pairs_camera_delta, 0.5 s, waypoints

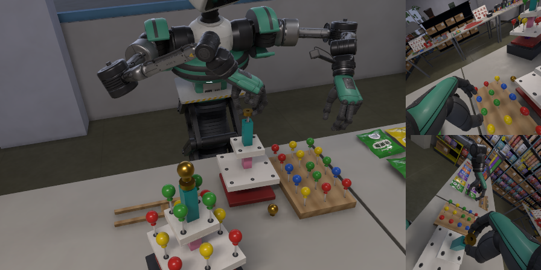R 128 -69 905, 6 83 56, 100 -5 -4, 22, tips 15 26 124, 24 63 126, 6 62 125, -10 43 56, -22 41 51. L 388 -42 973, -20 84 51, -20 -54 81, 46, tips 15 -16 124, 23 -77 126, 7 -78 125, -10 -40 66, -21 -39 59. Base. Camera 754, -6 -83 -56

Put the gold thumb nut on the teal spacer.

R: position x=+0 y=+5 z=+3 rotation rx=-0.3 ry=+0.3 rz=+0.6 grip=-15 thumb thumb_x=+1 thumb_y=+15 thumb_z=-4 index index_x=-1 index_y=-9 index_z=-3 middle middle_x=+0 middle_y=-6 middle_z=-3 ring ring_x=+0 ring_y=+0 ring_z=+0 little little_x=+1 little_y=-1 little_z=+1 | L: position x=+0 y=+0 z=+0 grip=+1 thumb thumb_x=+0 thumb_y=+0 thumb_z=+0 index index_x=+0 index_y=+0 index_z=+0 middle middle_x=+0 middle_y=+0 middle_z=+0 ring ring_x=+0 ring_y=+0 ring_z=+0 little little_x=+0 little_y=+0 little_z=-1 | base forward=+0 left=+1 turn_left=+0.0
